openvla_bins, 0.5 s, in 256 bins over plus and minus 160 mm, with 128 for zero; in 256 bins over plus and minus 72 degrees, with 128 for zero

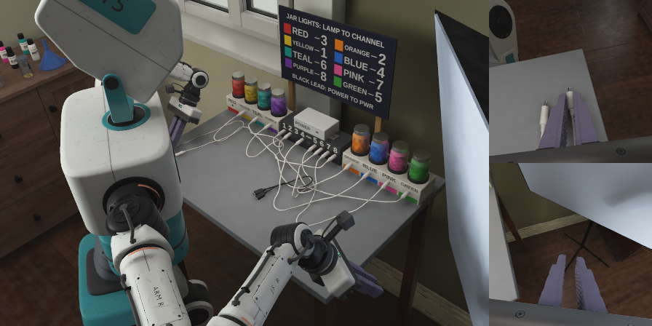R 260 250 1012, 69 44 58, 27 59 -76, 17. L -261 -52 1709, -41 89 19, -65 -43 63, 10. Base. Camera 1801, -9 -78 -62

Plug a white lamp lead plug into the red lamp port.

128 128 128 128 128 128 33 126 102 109 128 133 128 0 128 128 128
